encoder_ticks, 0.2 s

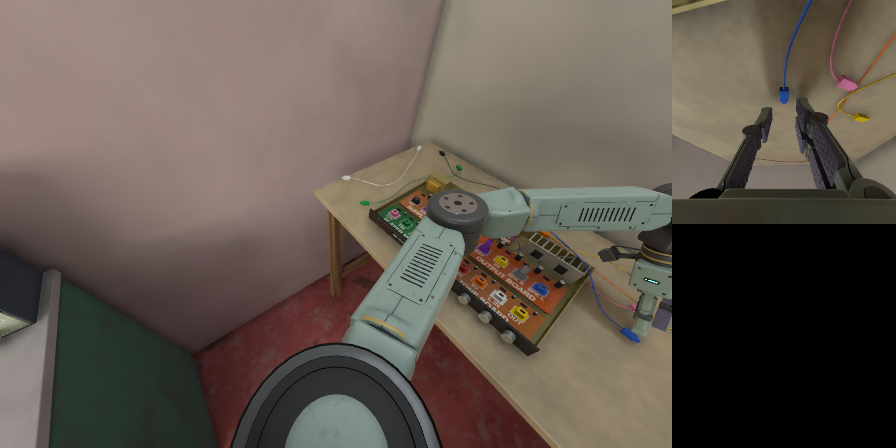R joints 29 87 80 68 72 82 -123, 414 -618 55, -43 -22 -88, 45 -89 0, 30. Torso joints 620. Base. Camera 235 0 547, 67 0 -75, 0 -100 0
2380,3039,2962,2819,2870,2979,647,30,620,0,0,2048

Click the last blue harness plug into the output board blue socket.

2372,3015,2968,2822,2873,2960,662,30,620,0,0,2048
